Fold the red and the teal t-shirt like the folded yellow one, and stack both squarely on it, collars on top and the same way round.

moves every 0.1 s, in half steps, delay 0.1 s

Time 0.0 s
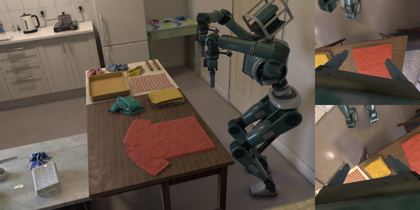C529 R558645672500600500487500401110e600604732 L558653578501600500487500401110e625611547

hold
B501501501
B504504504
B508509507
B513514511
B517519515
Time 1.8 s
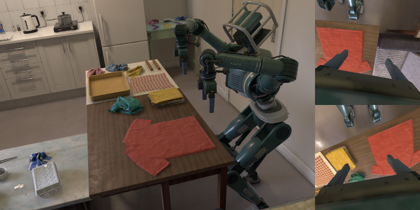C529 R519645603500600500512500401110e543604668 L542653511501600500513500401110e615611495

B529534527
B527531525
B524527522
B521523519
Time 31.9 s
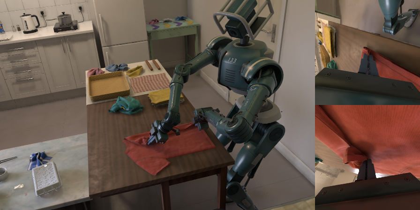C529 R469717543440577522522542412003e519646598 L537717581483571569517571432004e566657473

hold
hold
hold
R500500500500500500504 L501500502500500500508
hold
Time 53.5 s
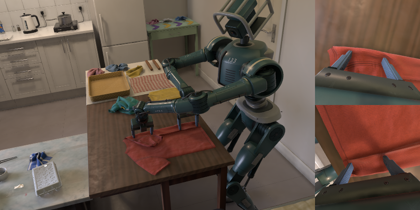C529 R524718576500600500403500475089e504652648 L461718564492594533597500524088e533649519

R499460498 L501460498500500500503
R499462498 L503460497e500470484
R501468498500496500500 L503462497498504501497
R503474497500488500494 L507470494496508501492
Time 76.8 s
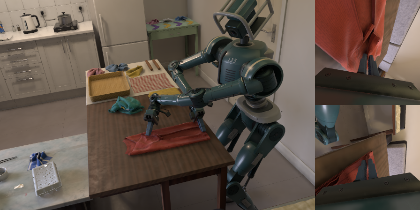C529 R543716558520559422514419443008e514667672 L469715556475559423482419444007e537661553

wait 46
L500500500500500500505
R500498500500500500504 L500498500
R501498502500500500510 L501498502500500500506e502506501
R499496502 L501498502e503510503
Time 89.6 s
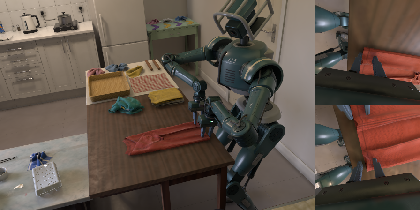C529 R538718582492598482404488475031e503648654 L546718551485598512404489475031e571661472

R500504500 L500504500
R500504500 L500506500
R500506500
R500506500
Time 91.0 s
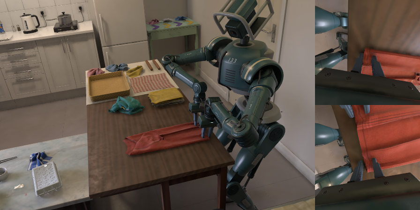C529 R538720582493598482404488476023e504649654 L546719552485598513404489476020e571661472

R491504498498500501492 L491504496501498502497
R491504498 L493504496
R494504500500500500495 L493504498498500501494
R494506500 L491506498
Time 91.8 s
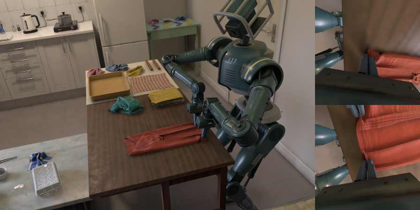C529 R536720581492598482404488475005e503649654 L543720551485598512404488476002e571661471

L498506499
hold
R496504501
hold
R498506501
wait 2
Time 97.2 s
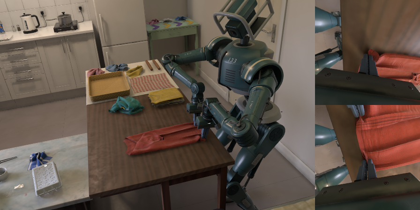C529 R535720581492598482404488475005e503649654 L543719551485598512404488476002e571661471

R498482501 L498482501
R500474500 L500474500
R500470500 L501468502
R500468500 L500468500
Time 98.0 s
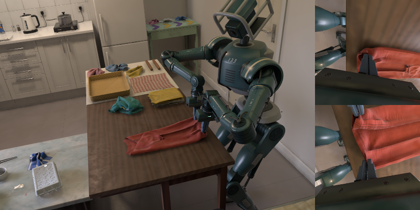C529 R535709581492598482404488475005e503642655 L543708551485598512404488476002e569656471

R500492500 L498490501
hold
R500500500 L500500500
hold
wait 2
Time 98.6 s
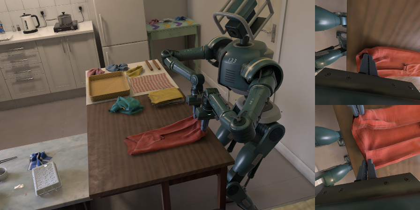C529 R535708581492598482404488475005e503642655 L543707550485598512404488476002e569655471

R502508499 L502508501
R502516501 L502516501
R504524501 L504524501
R504530501 L504528501
R506530500 L504528501
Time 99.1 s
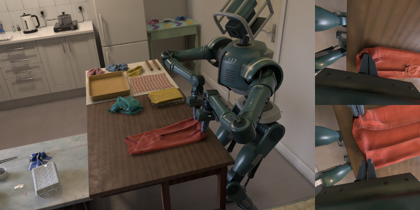C529 R536711582492598482404488475005e503645655 L544711551485598512404488476002e570658471

R507530502 L504528501
R505526503e501510498 L504526501
R504520501 L504520501
R502510499
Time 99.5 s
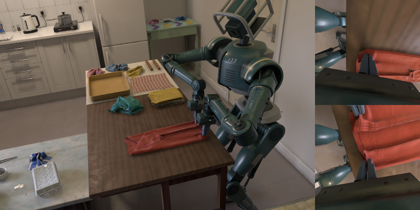C529 R537717582492598482404488475005e503647654 L544716551485598512404488476002e571660471

L502504499
R500500500
hold
L501498502500500500512
L503498503497500503500
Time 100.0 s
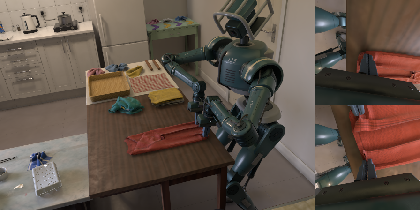C529 R537718582492598482404488475005e503648654 L545717551485598512404488476002e571661471

L507496504495498505522
L511494503495498504500
L511492503497500503512
L511488503497500503500
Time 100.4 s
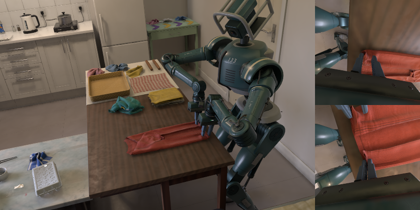C529 R537718582492598482404488475005e503648654 L546716552482598509404485475030e569661473

L509486502499500502505
L504486501
L501488502
hold
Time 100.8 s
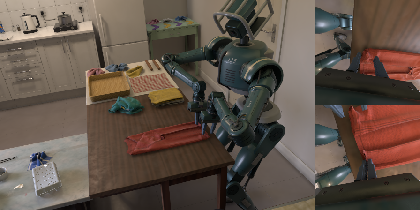C529 R537718582492598482404488475005e503648654 L548713552481598508405483476038e569661473

hold
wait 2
L500502500
L500508500499500502500
L502512499499500504500
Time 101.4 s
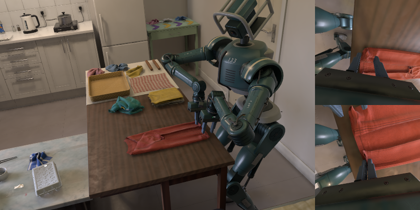C529 R537718582492598482404488475005e503648654 L548713552480598508405483476038e568661473

L502514499501500504503
L500514500501502504500
L498516501
L499514502499500502500
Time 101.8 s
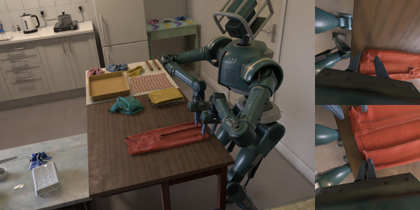C529 R537718582492598482404488475005e503648654 L548716552477597508405480476041e570663473

L500510500499500502500
L500506500501500502500
hold
L500500500
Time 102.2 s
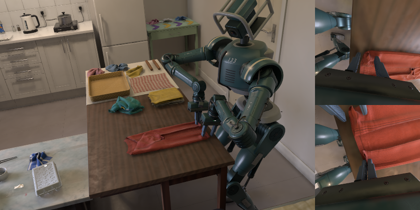C529 R537718582492598482404488475005e503648654 L548718552476597508405479476041e570664473

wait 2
L500500500
L500502500
L500506500
L500506500
L500506500
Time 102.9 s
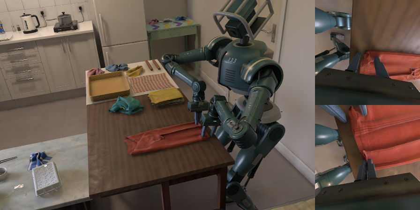C529 R537718582492598482404488475005e503648654 L548719552476597508405479476041e571664473

L500506500
L500506500
hold
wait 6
L500506500500500500494
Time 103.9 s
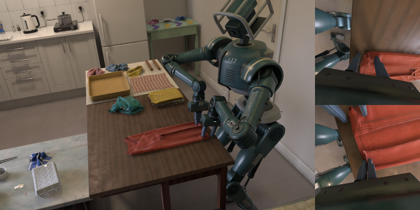C529 R537718582492598482404488475005e503648654 L548719552477597508405479476041e571664473

L498504501
L493504498499500502492
L489504497
L491502498501500502490
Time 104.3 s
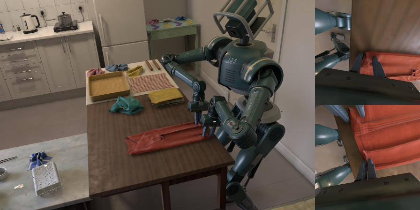C529 R537718582492598482404488475005e503648654 L548719552477597508405479477029e571664473

L489504497501500502490
L491502498500500500495
L491504498
L491504498501500502490
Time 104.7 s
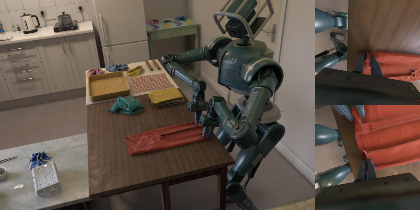C529 R537718582492598482404488475005e503648654 L546720552477597508405479476016e571664473

L491504498
L493502498500500500497
L489504497
L491504498
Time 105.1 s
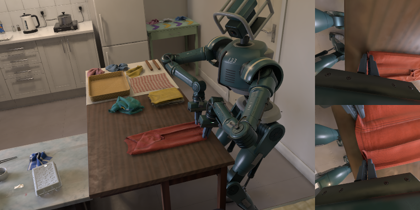C529 R537718582492598482404488475005e503648654 L544720552477597508405479476006e571664473

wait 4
L498506499
hold
L498504499
hold
hold
hold
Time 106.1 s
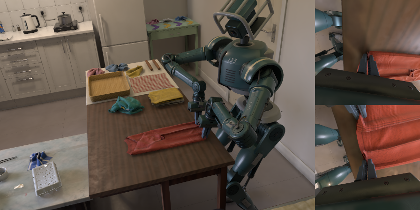C529 R537718582492598482404488475005e503648654 L544720551476597508405479476006e571663473

hold
L500506500
hold
hold
hold
L498504501
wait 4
L500506500
hold
hold
L500504500
hold
hold
hold
L500506500
hold
hold
hold
L500504500
hold
hold
hold
L500506500
hold
hold
hold
L500504500
hold
hold
hold
L500506500
hold
hold
hold
L500504500
hold
hold
hold
L500506500
hold
hold
R500494500499500498500 L500498500501500498500
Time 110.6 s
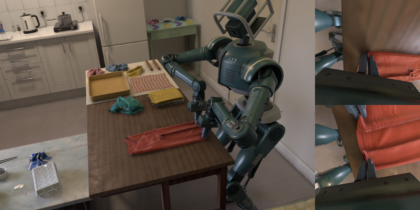C529 R537718582492598482404488475005e503648654 L544720551476597508405479476006e571664473

R501488502499500496500 L500490500503500495500
R501482502501500496500 L500482500502500493500
R501480502501500496500 L502478499502500491500
R501478502500500494500 L502474499504500491500
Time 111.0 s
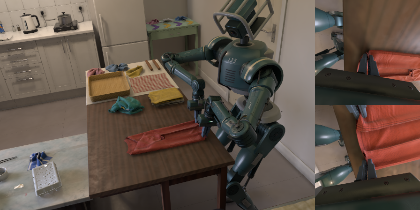C529 R537715582495598482404491475005e503646655 L544717551481598510404484476006e570662473

R501476502500500494500 L502472499503500489500
R501474502500500494500 L502468501503500489500
R502472501500500494500 L502468501505500488500
R503470503502500491500 L502466501505500488500
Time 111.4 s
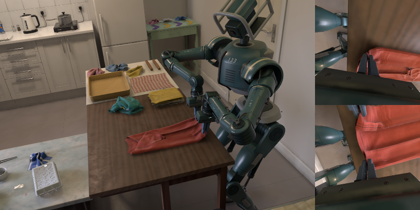C529 R538709583500598482403495475005e503643657 L544710551489599513403492476006e569658472

R503468503502500491500 L502464499505500486500
R501464502502500491500 L502462499505500486500
R502462501502500491500 L502460499503498489500
R502460501502500491500 L504458501503500489500
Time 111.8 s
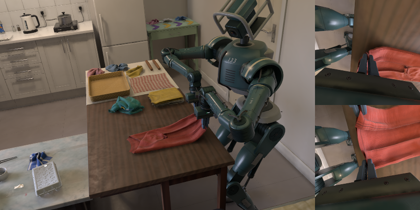C529 R538701583506598483403502475005e503639659 L545702551498599515403502475006e568654471

R503460503503500489500 L505458503503500489500
R503458503503500489500 L505458503503500489500
R504458501503500489500e499476502 L504458501501500489500
R504458501503500489500e501474502 L504458501503500489500e492488502
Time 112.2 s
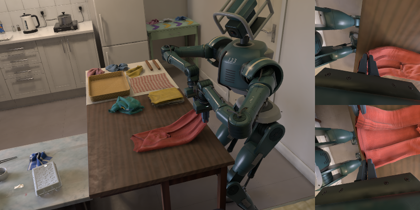C529 R539693584514598485404510476005e503634661 L546693552506598517404510475006e566649471

R504456501503500489500 L502456501504500491500e492476500
R502456501502500491500 L502458501502500491500
R500458500502500493500 L500458500502500491500
R500460500502500493500 L500460500502500493500
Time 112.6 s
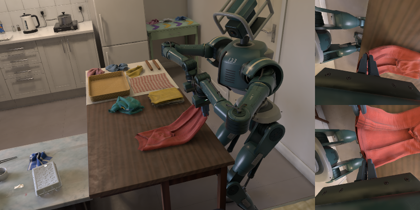C529 R539682584521597487405518476005e503630661 L546683552513597519405518476006e564645472

R499460498 L500462500501500496500
R500462500501500496500 L500462500501500496500
R498462501501500496500 L501464502501500496500
R498464501 L500466500501500496500
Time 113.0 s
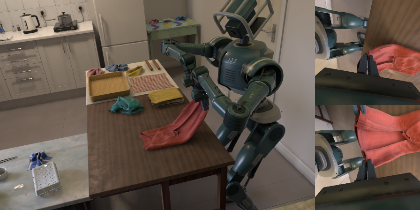C529 R539675584524596488405521476005e504627662 L546676552516597520405520476006e562641472

R498468501501500498500 L500468500
R498470499501500498500 L500470500501500498500
R498470499501500496500 L500472500501500498500
R498474499 L500476500501500496500
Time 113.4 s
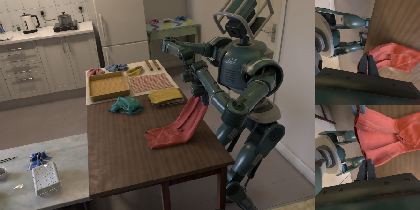C529 R539668583526596488406523476005e504624661 L546669552518596521406522476006e561638473

R498476501501500498500 L500478500
R498480501 L500480500
R498484499 L500482500
R498490499
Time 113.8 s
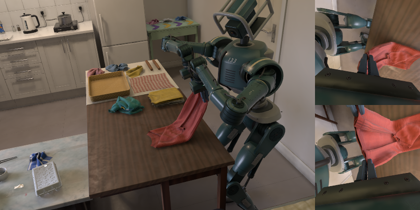C529 R538663583527596489406524476005e504622661 L546665552519596521406524476006e560636473

hold
R500500500
hold
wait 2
R501494502499500498500 L501492502501500498500
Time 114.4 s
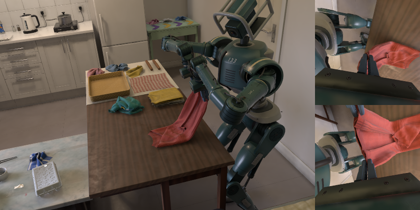C529 R538663583527596489406524476005e504622661 L546664552519596521406524476006e560636473

R500486506 L500486506
R498480509 L498480509
R499478511 L499476511499500498500
R496476509501500498500 L499472511
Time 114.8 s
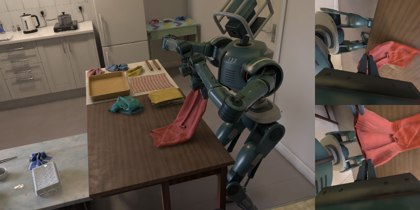C529 R538659585528595489406525476005e505621663 L546661553520596521406525476006e558634475

R497478511 L497474511501500498500
R498482509 L496478509
R500484506 L500484506
L499492504
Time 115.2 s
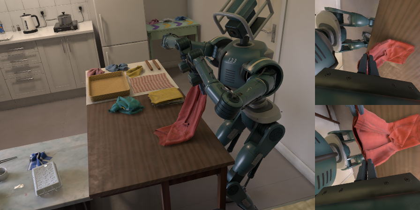C529 R538655587529595489406526477005e505619664 L546656555521595522406526476006e556631477

L501498502
R500500500
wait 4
R500502500
R499508502 L499506502
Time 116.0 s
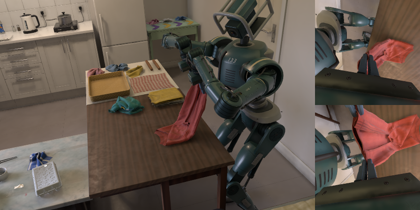C529 R538655587529595489406526477005e505619664 L546656556521595522406526476006e556631477

R499516504 L499514502
R497522503e500506508 L499520502
R497524503 L499522502
R494524502 L497524503
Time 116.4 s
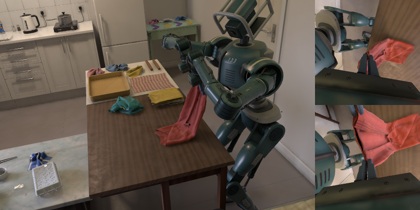C529 R537658588529595489406526477005e505620665 L545659556521595522407526476006e555633477

R492526502 L495524504
R490526503 L492526502
R490528501 L492526500
R485528498501498498500 L487528497499500498500
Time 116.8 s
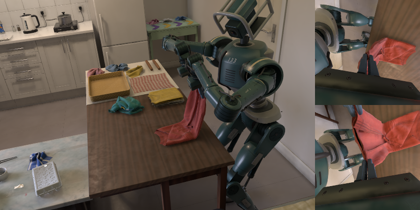C529 R535665588529595489406526477005e505624666 L544665557522595522407527476006e555636477

R480528495501498496500 L480530495501500498500
R476528494501500496500 L476528494501500496500
R471526493501500496500 L471526491501500496500
R466520491501500496500 L468520490501500496500
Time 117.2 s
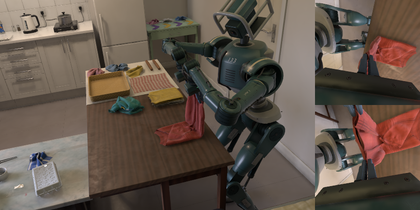C529 R531670587532594490407529476005e505628666 L540670556524595522407529476006e555640478

R464516489501500496500 L464516489501500496500e497504503
R462512490502500493500 L460512490500500494500e493502506
R460510490502500493500 L458510491502500493500e489502511
R456510489500500494500 L456510489502500493500
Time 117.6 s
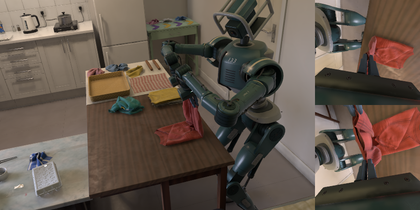C529 R523673585536593491409533476005e504631664 L532673554528593523409533477006e554641479

R455512487500500494500 L455510487501500496500
R455512487502502493500e495504483 L456512489501500496500
R458516489503500495500e496502478 L458518489502500493500
R458520489502500493500 L459522488502500493500
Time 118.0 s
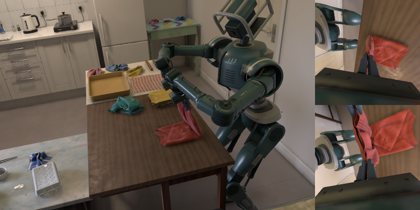C529 R514675583541591492411538477005e503632660 L522675551532591524410538477006e551642482

R460524490502500493500 L461526488502500491500
R460524490502500493500 L460524490502500491500
R462528490502500493500 L462528492500500494500
R464530491502500491500 L464530491500500494500
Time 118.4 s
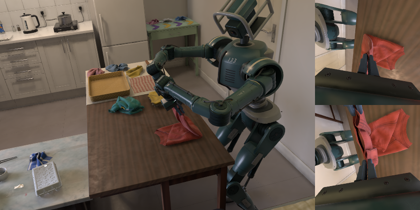C529 R505681580546589494413543478005e502636654 L514681549538589526413544478006e548645486

R467532492502500493500 L466532491502500493500
R469532492502500493500 L469532492502500493500
R471532491502500493500 L471532493502500493500
R473532493500500494500 L473532493500500494500
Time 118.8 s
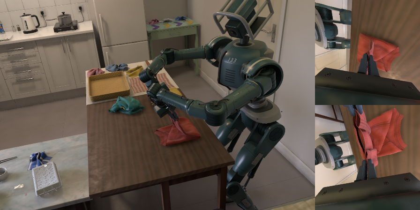C529 R498687579551586496416549478005e502640648 L507688547543586527415549479005e545648491

R475534492500500494500 L475534492500500494500
R478536494502500493500 L478536494502500493500
R480536495502500493500 L480536495502500493500
R482534497502500493500 L482534497500500494500
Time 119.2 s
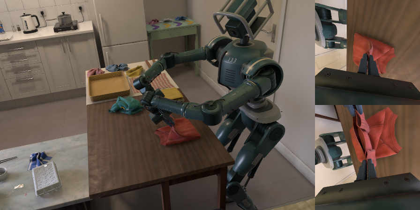C529 R493695577556583496418554479005e502644642 L502695546548583528418554480005e542650497

R484532496500500494500 L486532495500500494500
R488530495501500496500 L489532497500500494500
R491530496501500496500 L491530498501500496500
R493530498501500496500 L493528498501500496500
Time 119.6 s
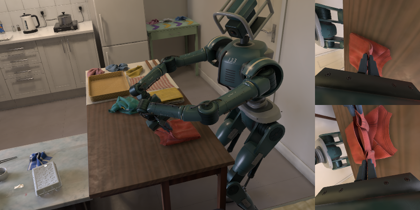C529 R490702576560580497421558479005e503648635 L499702545552580529421558480005e540653502

R494528500501500496500 L493526498501500496500
R494526500501500498500 L495526497
R496522499501500498500 L496524499501500498500
R498522499501500498500 L496522499501500498500
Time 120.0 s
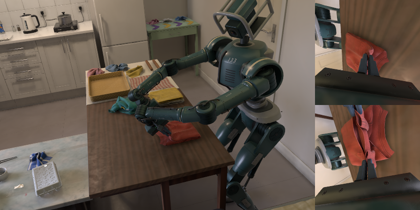C529 R488707576562579498423560480005e505651631 L497707545554579529422560481005e539655506

R498520499501500498500 L498518501
L500510500499500498500
L500504500
R500500500
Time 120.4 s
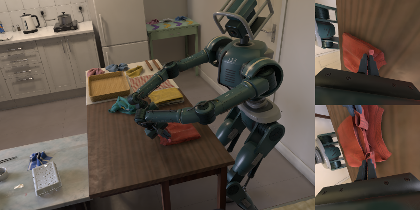C529 R488711576563578498424562480005e506652629 L497711545555578530424562481005e538656509

hold
hold
R498504499 L496504499
R493508498 L493508498500498500500
R491512496 L491510496
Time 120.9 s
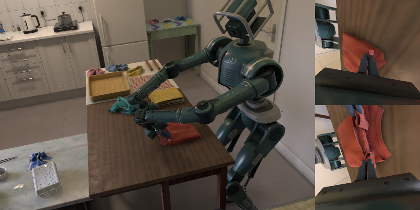C529 R488711576563578498424561480005e506652627 L496711545555578530424562481005e538656510

R489514497 L490512494
R491514496 L491512496
R493510498500502500500 L493510498
R496506499 L496506499
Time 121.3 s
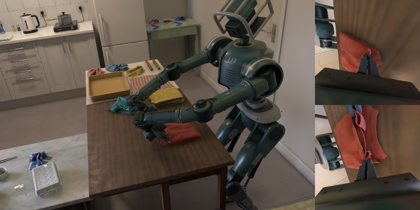C529 R486714575563578498424562480005e508653622 L495714544555578530424562480005e537656514

R498502501
hold
hold
L500500500500500500497
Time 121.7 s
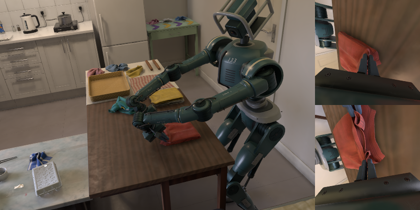C529 R485714575563578498424562481005e508653622 L494714544555578530424562480005e536656514

hold
hold
L500500500500500500508
R500500500500500500504 L500500500500500500510
